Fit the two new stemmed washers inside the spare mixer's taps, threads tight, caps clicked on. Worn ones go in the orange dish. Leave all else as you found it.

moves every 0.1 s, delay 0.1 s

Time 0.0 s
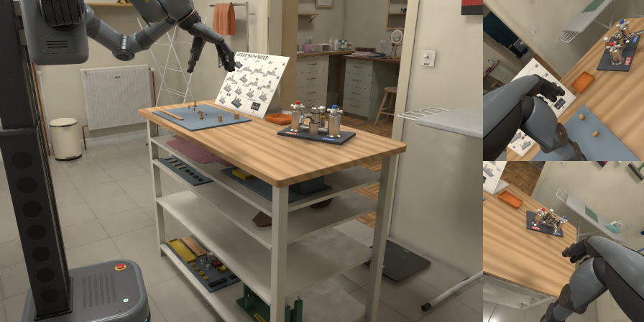C519 R477534559500600500593500536096t517487622i529606624m506607625r482607621e397434503 L470537670500600500406500465096t517513622i529394623m506393625r482393621e375530700

hold
B502500504
B508500515
B515500530
R503501503 L502502503 B522501545
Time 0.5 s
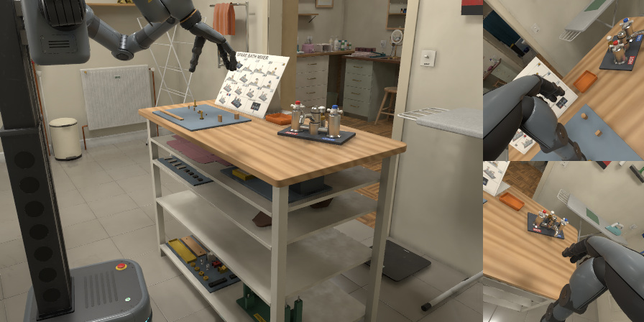C519 R479534563500600501592499539096t517487622i529606624m506607625r482607621e400434505 L469537674500600500407500462096t517513622i529394623m506393625r482393621e375530701

B528502556
R502501504 L501502504 B534502565
R500500503 L500501503 B537502569
B537502571
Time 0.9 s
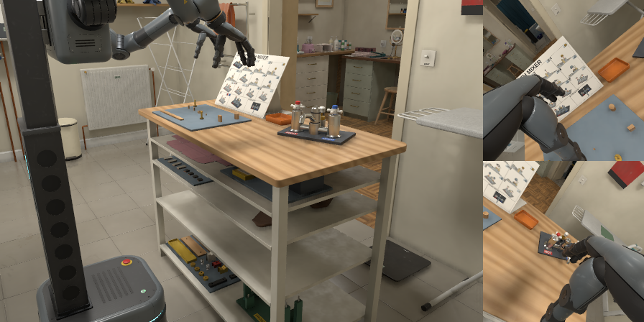C519 R494535595500600501584500554096t517487622i529606624m506607625r482607621e424434520 L465537701500600500415500447096t517513622i529394623m506393625r482393621e367530710

R499499500 B537503572
L498499500 B536502569
B533502561
B528502551
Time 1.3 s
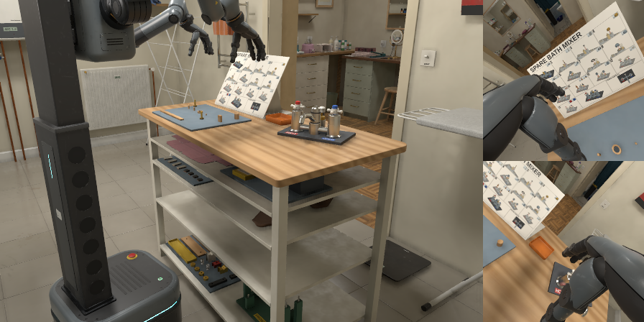C519 R504535634500600500570500571096t517487622i529606623m506607625r482607621e452434547 L453537733500600500429500430096t517513622i529394623m506393625r482393621e355530720

L500499498 B521501541
B514501525
R498498495 B506500511
R499499495 L500498495
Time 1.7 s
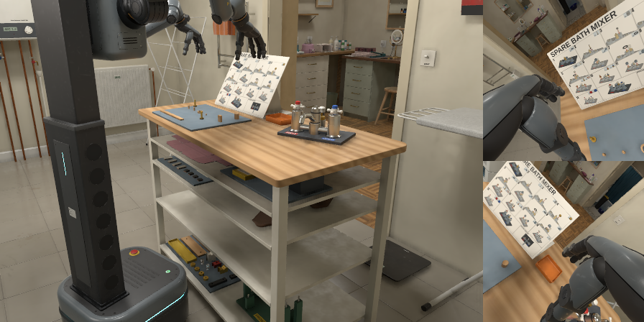C519 R506535656500600500562500578096t517487622i529606623m506607625r482607621e465434566 L444538748500600499437500422096t517513622i529394623m506393625r482393621e347530725

L500498496
hold
R501500501
hold
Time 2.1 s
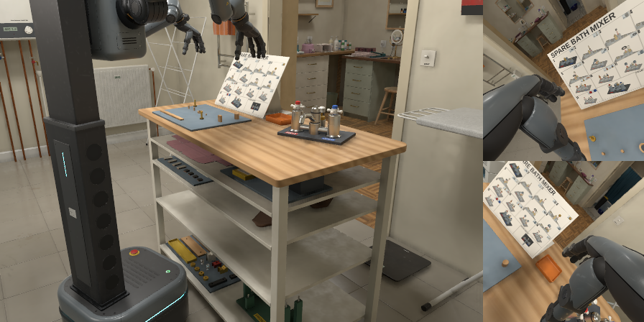C519 R506534654500600501562500578096t517487622i529606623m506607625r482607621e465434566 L444537746500600500437500423096t517513622i529394623m506393625r482393621e347530725

hold
hold
hold
hold
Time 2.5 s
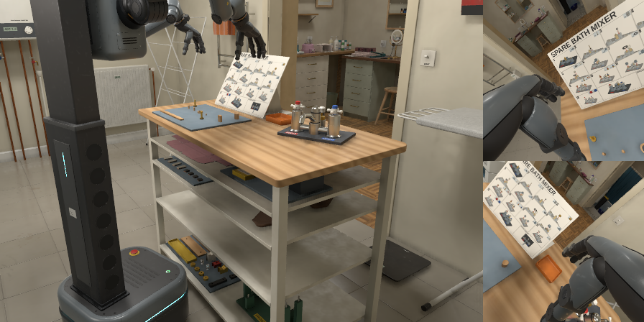C519 R506534654500600500562500578096t517487622i529606623m506607625r482607621e465434566 L444537747500600500437500423096t517513622i529394623m506393625r482393621e347530725

hold
hold
Rr501485501
Rr504457493
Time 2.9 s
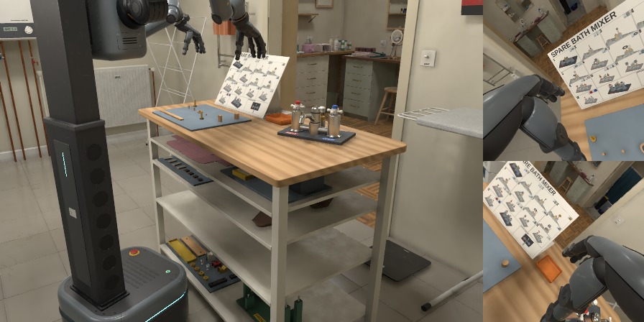C519 R506535655500600500562500578096t517487622i529606623m506607625r482606621e465434566 L444537747500600500437500422096t517513622i529394623m506393625r482393621e347530725

Rr505438466
Rr503452449
Rr501478458
hold
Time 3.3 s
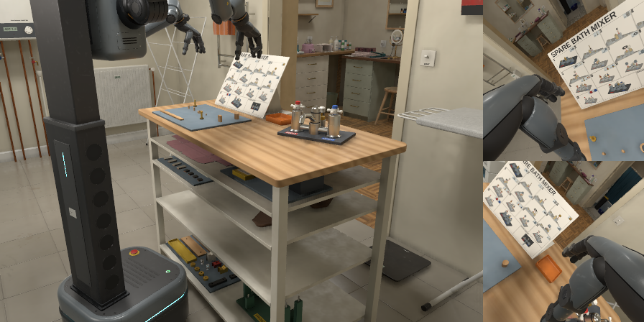C519 R506534654500600500562500578096t517487622i529606623m506607625r487540580e465434566 L444537747500600500437500422096t517513622i529394623m506393625r482393621e347530725

Rr500500492
Rr500501496
R501499500
R505497502500499498500
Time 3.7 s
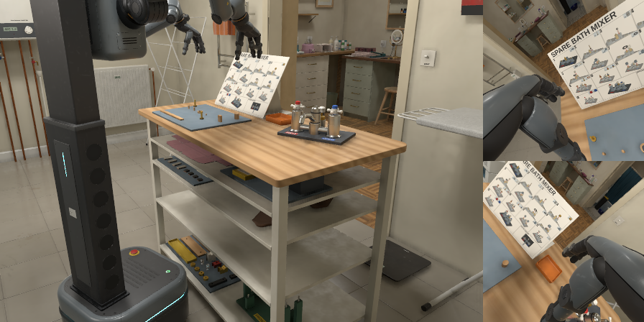C519 R506534655500600500562500578096t517487622i529606623m506607625r487540567e465434566 L444537747500600500437500422096t517513622i529394623m506393625r482393621e347530725

R511494504500498496500e507507495
R518491506500497494500e511512491
R525489507500496492500e514516490
R531486507499495490500e516519490
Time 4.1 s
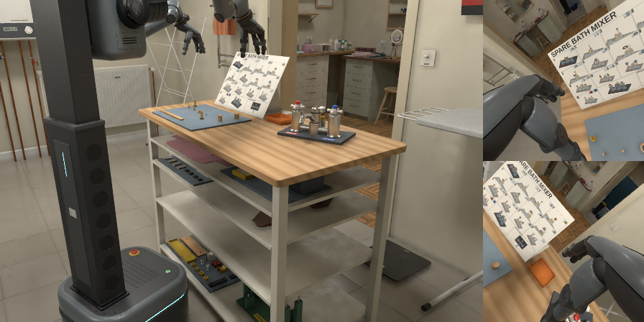C519 R512531657507600500559495580096t517487622i529606623m506607625r487540567e468437564 L444537747500600500437500422096t517513622i529394623m506393625r482393621e347530725

R535483507498495490500e518523488
R539482505497496489500e521529487
R541483501497496490500e521533487
R543484496495496491500e521536488
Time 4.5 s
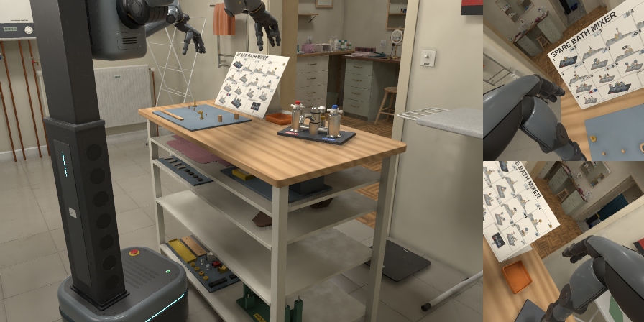C519 R529524659522597498552490585096t517487622i529606623m506607625r487540567e476447560 L444537747500600500437500422096t517513622i529394623m506393625r482393621e347530725

R544488491494496493500e520540490
R543494485493496495500
R540500481492495498500
R534507478491493502500e516550496
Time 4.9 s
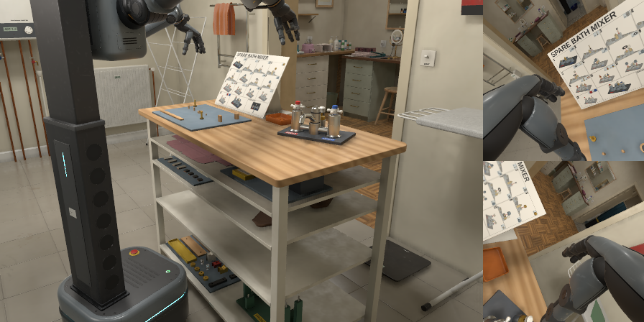C519 R548519654531595491546493589096t517487622i529606623m506607625r487540567e484463555 L444537747500600500437500422096t517513622i529394623m506393625r482393621e347530725

R528515476491491505500e514554499
R522523475493489507500e510551502
R516530476494487509500e507547505
R508534478496485511500e504544507
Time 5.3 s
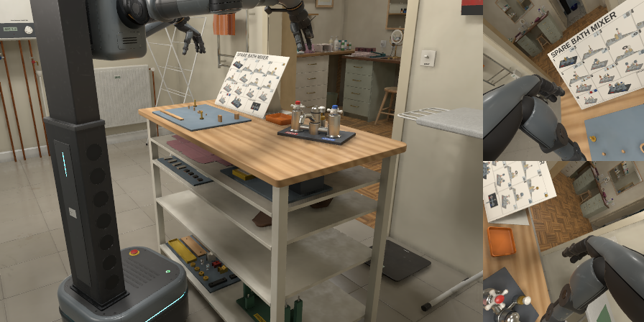C519 R560527644524596485532507595096t517487622i529606623m506607625r487540567e490486555 L444537747500600500437500422096t517513622i529394623m506393625r482393621e347529725

R502535483499483511500e502542509
R497535486501483511500e499540510
R493535489503483510500e498535510
R491532492504484509500e497530510
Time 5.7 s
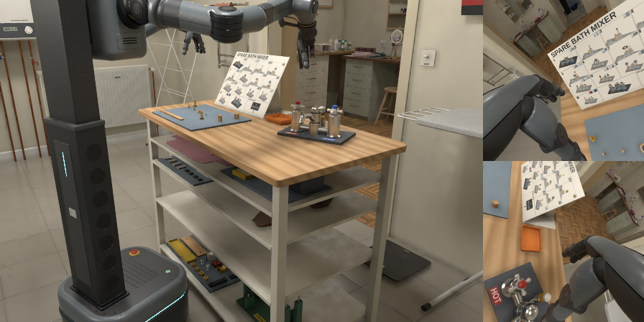C519 R560543636511599490505510599096t517487622i529606623m506607625r487540567e491505558 L444537747500600500437500423096t517513622i529394623m506393625r482393621e347530725

R490528495504486508500e497524510
R490523498505489507500e497520509
R491517499504492505500e497515506
R494511499503494503500e497510504
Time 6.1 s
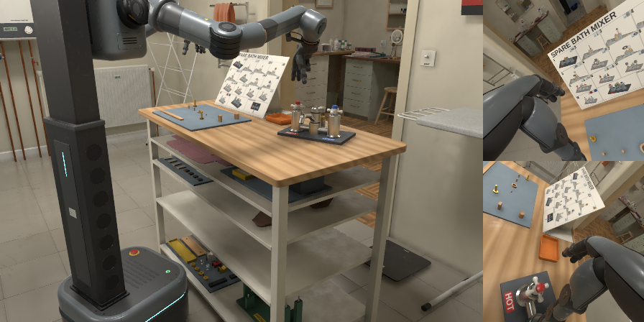C519 R556554635502600498485502599096t517487622i529606623m506607625r487540567e489516562 L444537747500600500437500422096t517513622i529394623m506393625r482393621e347530725

R497505499
hold
hold
hold
R500508500t500505501i500496501m500495500 L495495508500499500500
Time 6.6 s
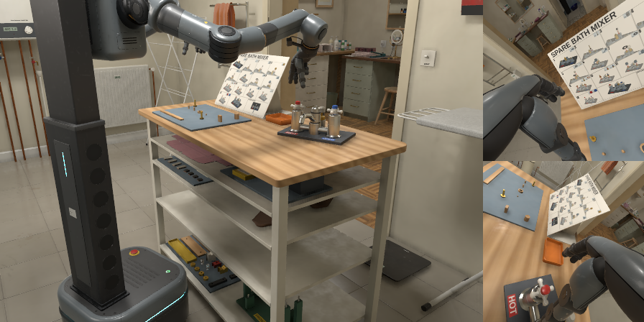C519 R554557635500600500481500598096t517487622i529606623m506607625r487540567e489518563 L444537747500600500437500422096t517513622i529394623m506393625r482393621e347530725

R500517500t500510502i499490501m500489500 L489489517500497500500
R500521500t500514502i499489501m500488500 L482484527500495500500
R500519500t500512501i499488500m500488500 L477479535500494500500
R499511500t500507500i499489500m500488500 L474476539500494500500
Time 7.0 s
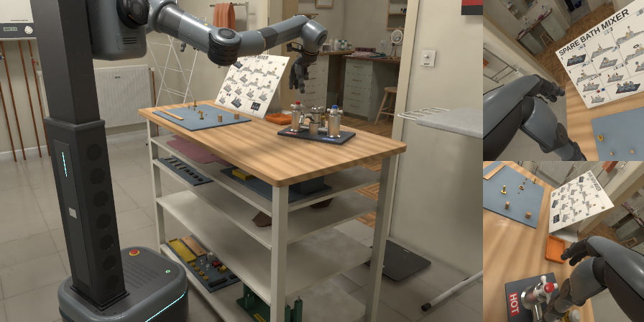C519 R555563635500600500481500598085t517495623i528596625m506597625r487540567e488521564 L440533753500600500440500420096t517513622i529394623m506393625r482393621e345528726

Ri499489500m500488500 L474475540500494500500
Rt500503498i499489500m500488500 L474475539500493500500
Rt500509499i499495500m500495500 L476477537500493500500
Rt500511500i500495500m500495500 L482483528501495500500
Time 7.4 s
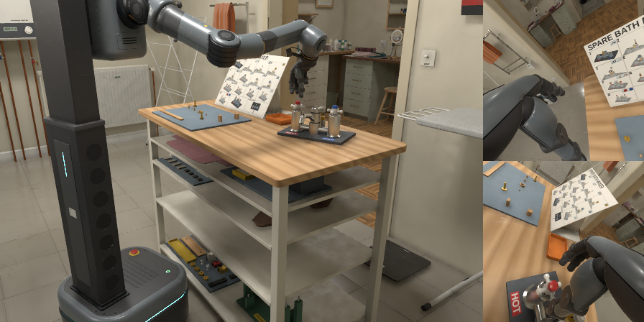C519 R554565635500600500481500598059t517505624i527581625m506581625r487540567e488522564 L427522773500600499449499414096t517513622i529394623m506393625r482393621e340520730

Rt500501500i500499500m500499500 L488488519501497500500
Rt500510500i499492499m500492499r500500499 L494494509
R500500500t500501500i500498500m500498500r500499500
Rt500505500r500500501
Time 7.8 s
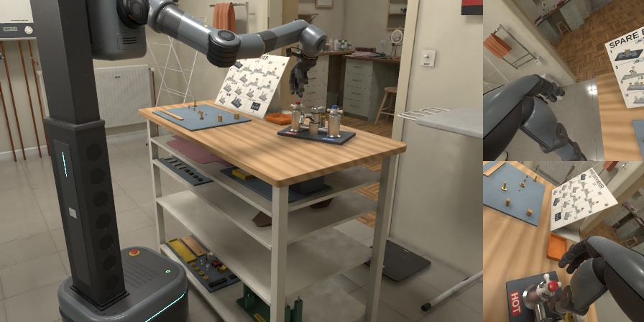C519 R554565635500600500481500598049t517512624i526577625m506577624r487540567e488522564 L423517780500600499453500412096t517513622i529394623m506393625r482393621e340518731

Rr500500501
R500501500i500497500m500497500
R501509502t500505500i499495500m500495500
R503517503i499495500m500495500
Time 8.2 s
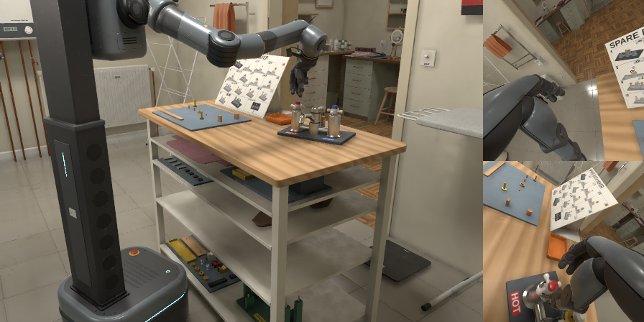C519 R554566635500600500481500598043t517516624i526576625m506576625r487540567e488522564 L423517780500600500453500412096t517513622i529394623m506393625r482393621e340518731

R502520502t500505500i499495500m500495500
R501518501t500504500i499494500m500495500
R500511499t500504500i499494500m500495500
R499503499t500504500i499494500m500495500
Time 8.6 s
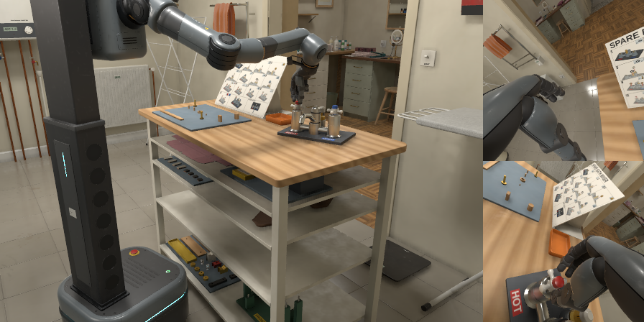C519 R555573636500600500481500598030t517522624i525569625m506569625r487540567e487524567 L423517780500600500453500412096t517513622i529394623m506393625r482393621e340518731

Rt500505500i499494500m500495500
Rt500505500i499494500m500495500
Rt500505500i499494500m500495500
Rt500505500i500499500m500495500
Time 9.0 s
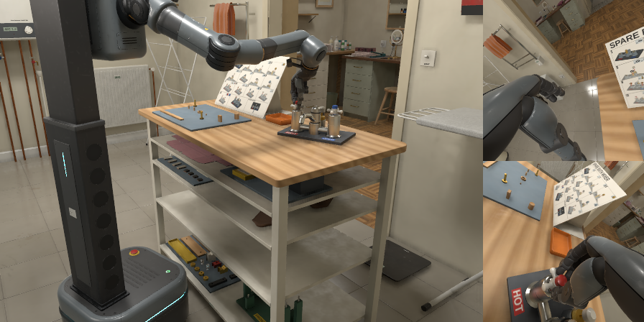C519 R555574635500600500481500598019t517527624i525562625m506563625r487540567e487525567 L423517780500600500453500412096t517513622i529394623m506393625r482393621e340518731

Rt500505500m500495500
Rt499500500i500500499m500495500
Rt500505499i499494499m500498499r500500499
Rt501511497i499491498m500496497r500500497
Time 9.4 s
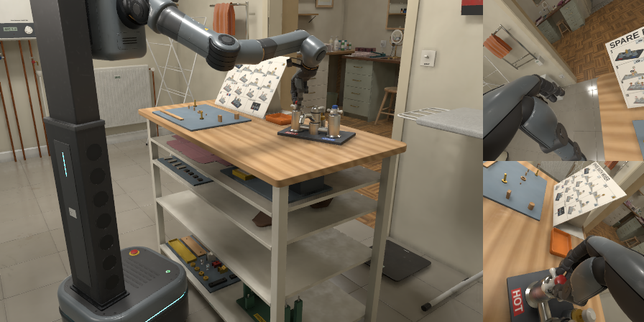C519 R555574636500600500481500598014t517529624i525561625m506558626r487540567e487525567 L423517780500600500453500412096t517513622i529394623m506393625r482393621e340518731

Rt501514496i499490498m500495497
Ri499492497r500500497
Rr500500497
Ri499492497r500500497
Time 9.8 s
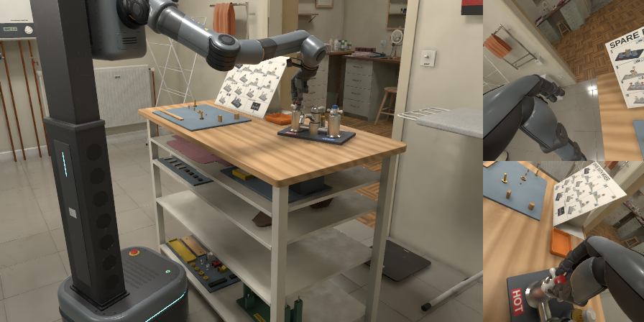C519 R555574635500600500481500598011t517531624i525560625m506558625r487540564e487525567 L423517780500600500453500412096t517513622i529394623m506393625r482393621e340518731

R501499500r500500497
R501491500
R500482500i499491497m500494497r500500497
R495476501t502514496i499490497m500493497
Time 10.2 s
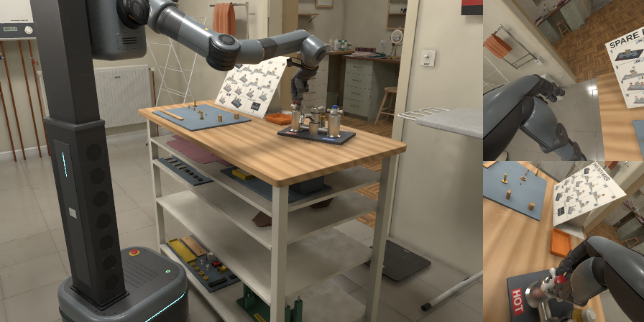C519 R555572636500600500482500598011t517531624i525560625m506558625r487540560e488523566 L423517780500600500453500412096t517513622i529394623m506393625r482393621e340518731

R487479501r500501498
R475496503t502515495r500501498
R463515505t502516495i499490496
R457525506t502517495i499489496m500493497r500501499
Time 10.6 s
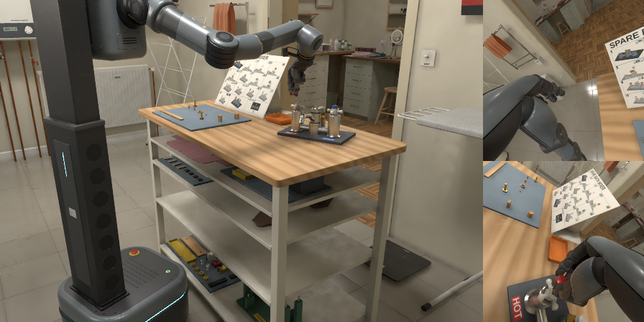C519 R550566636501600500482500598011t517531624i525559625m506558624r487541558e485523561 L423517780500600500453500412096t517513622i529394623m506393625r482393621e340518731

R456526506r500502499
R456526505
R455526505
R456526506
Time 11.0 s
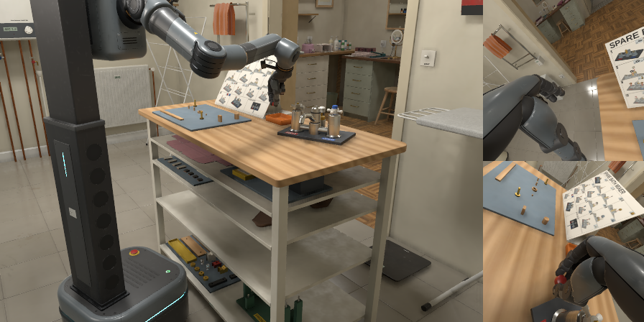C519 R528579639500600500482500598011t517531624i525559625m506557624r486543556e473530551 L423517780500600500453500412096t517513622i529394623m506393625r482393621e340518731

R459527506
R470530504
R481534502
R491533501
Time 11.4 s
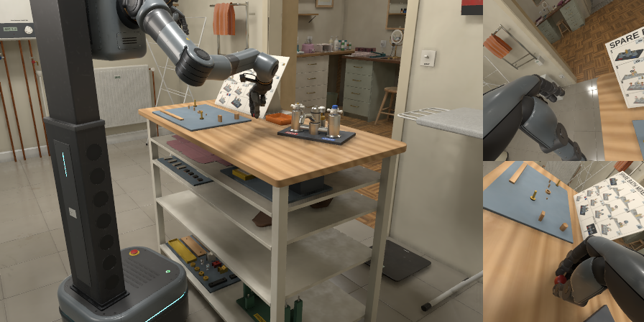C519 R514590641500600500482500598010t517531624i525559625m506557624r486543556e467534548 L423517780500600500453500412096t517513622i529394623m506393625r482393621e340518731

R497529499
R499522499
R500513500500499500500
R500506500
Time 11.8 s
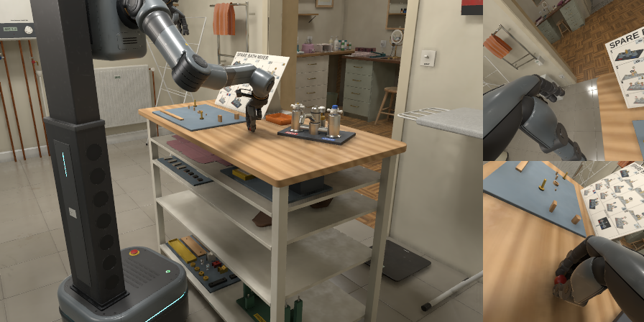C519 R511602641500600500482500598010t517531624i525559625m506557624r486543556e464537550 L423517780500600500453500412096t517513622i529394623m506393625r482393621e340518731

R500501500500500500500
hold
Rt503518494m500494497
Rt502513496i499492498m500496498
Rt501505499i500497499m500498499
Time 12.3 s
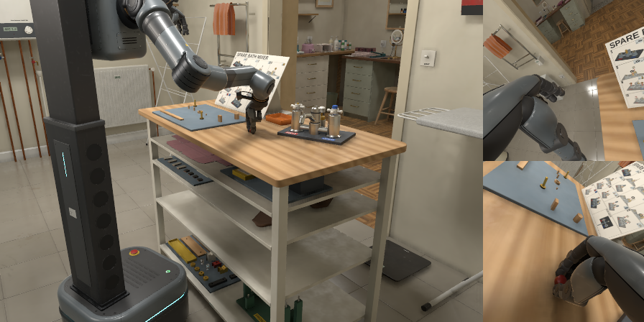C519 R511603641500600500481500598010t517531624i525559625m506557624r486543556e464538550 L423517780500600500453500412096t517513622i529394623m506393625r482393621e340518731

Rt500499500i500501500m500501500
R500500500t500499500i500502500m500501500
Rt500499500i500503500m500502500
Rt500498500i500503500m500503500
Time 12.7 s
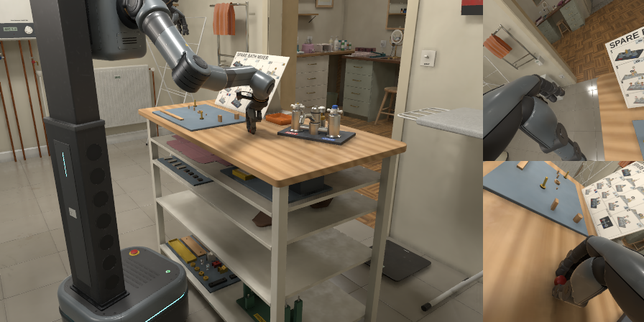C519 R511603641499600500481500598014t517529624i525560625m506558624r486543556e464538550 L423517780500600500453500412096t517513622i529394623m506393625r482393621e340518731

R500498500t500495500i501508500m500508500r500499502
R500490500t500490499i501514499m500513500r500499505
R501480500t500487499i501516499m500516500r500499505
R506469500t500486500i501514500m500516500r500499505
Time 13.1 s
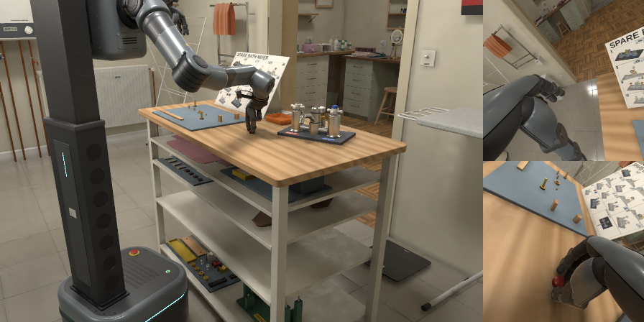C519 R511602641500600500481500598027t517524624i525568625m506566624r487542558e465537550 L423517780500600500453500412096t517513622i529394623m506393625r482393621e340518731

R512464499t500492500r500499505
R526465498r500499504
R539470497r500499503
R546472496
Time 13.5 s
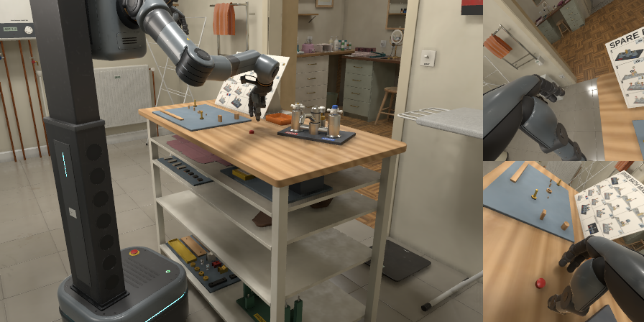C519 R517587641500600500481500598054t516512623i527582625m506582624r487541565e469532549 L423517780500600500453500412096t517513622i529394623m506393625r482393621e340518731

R547473496
R546473496r500500501
R546472496
R545475496
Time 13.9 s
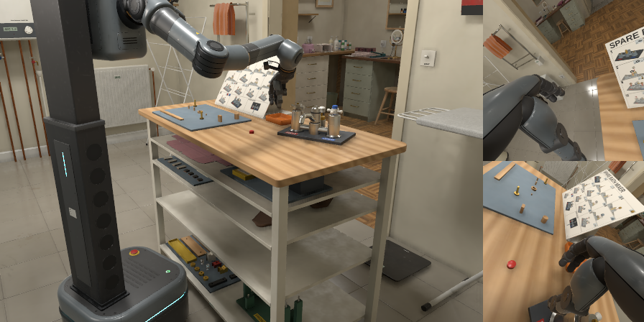C519 R540574639499600500481500598054t516511623i527582625m506582624r487540567e482526559 L423517780500600500453500412096t517513622i529394623m506393625r482393621e340518731

R540482496
R526497497
R512511499
R504511500
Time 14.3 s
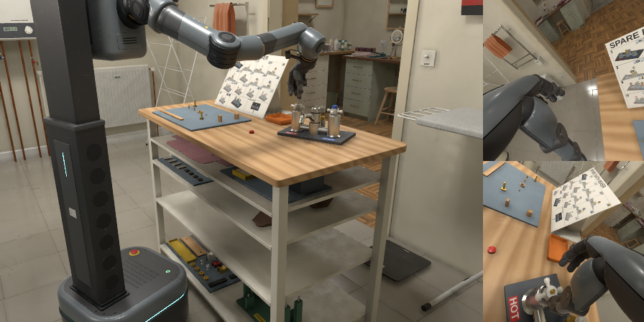C519 R554569637499600500481500598054t516511623i527582625m506582624r487540567e488523567 L423517780500600500453500412096t517513622i529394623m506393625r482393621e340518731

hold
hold
hold
R499507499t500503500i500497500m500498500
